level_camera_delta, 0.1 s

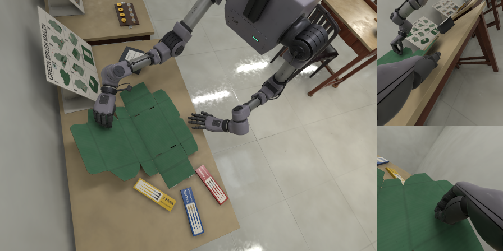R -222 824 339, -4 86 -50, -7 -50 -86, 0, tips 15 41 124, 21 51 125, 5 50 125, -11 51 122, -29 52 109. L 253 948 418, -21 97 7, 92 22 -33, 30, tips 56 -104 74, 30 -143 97, 5 -153 102, -20 -144 98, -43 -119 90. Base. Camera 1718, 15 91 40, 99 -17 0

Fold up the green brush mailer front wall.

R500500500500500500501t500504499i500497499m500499499r500500500l500500500 L493509496500500500501i500500500m500499499r500500500l500497495 B500500500
